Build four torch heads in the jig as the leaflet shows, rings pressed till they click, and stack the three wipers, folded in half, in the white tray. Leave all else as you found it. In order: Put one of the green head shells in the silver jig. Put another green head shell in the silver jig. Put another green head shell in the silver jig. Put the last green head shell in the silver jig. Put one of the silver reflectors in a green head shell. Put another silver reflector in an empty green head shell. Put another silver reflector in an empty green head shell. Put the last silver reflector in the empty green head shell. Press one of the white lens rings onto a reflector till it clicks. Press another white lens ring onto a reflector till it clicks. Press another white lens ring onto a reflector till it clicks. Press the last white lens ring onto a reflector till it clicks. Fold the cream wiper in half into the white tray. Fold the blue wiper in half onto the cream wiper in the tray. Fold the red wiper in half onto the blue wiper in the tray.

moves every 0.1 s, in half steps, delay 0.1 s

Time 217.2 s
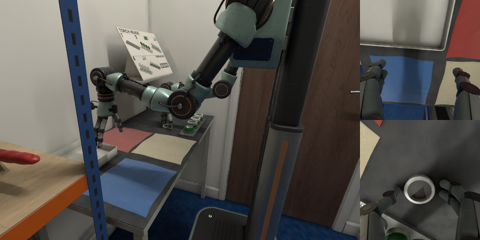C520 R485612535500600500461500592077t500452646i512547647m488547647e560547509 L432584430500600500532500595126t500575645i512426647m488426647e507540405

Rt500505500i500496500m500496500
Ri500495500m500495500
Ri500495500m500495500
Rt500504500i500495500m500495500
Rt500504500i500495500m500495500
Rt500504500i500495500m500495500
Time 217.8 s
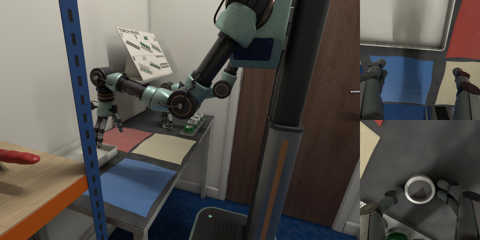C520 R485612534500600500461500592067t500457646i512542647m488542647e560547509 L432584430500600500532500595126t500575645i512426647m488426647e507540405

Rt500505500i500495500m500495500
Rt500505500i500495500m500495500
Rt500505500i500495500m500495500
Rt500500499i500495500m500499500
Rt500502500i500499500m500499500
Rt500506499i500497499m500496499
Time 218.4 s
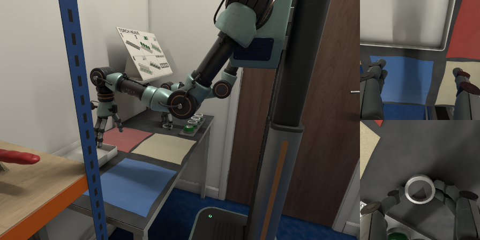C520 R485612534500600500461500592056t500462646i512534647m488536647e560547509 L432584430500600500532500595126t500575645i512426647m488426647e507540405

Rt500510499i500496499m500494499
Ri500495499
Ri500494499m500494499
Rm500493499
R502488501e496488501 L502488501e498488501
